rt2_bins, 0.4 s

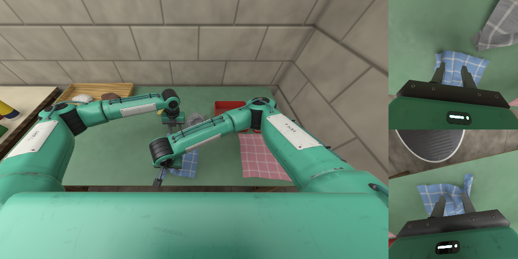R 334 107 67, 8 0 -100, 3 100 1, 41. L 543 106 68, -10 0 -99, 1 -100 0, 41. Base. Head 0 54. Camera 128 2 661, 58 0 -81, 0 -100 0

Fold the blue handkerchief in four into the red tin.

0 137 126 101 127 129 107 160 126 126 100 128 124 132 159 128 128 128 128 128
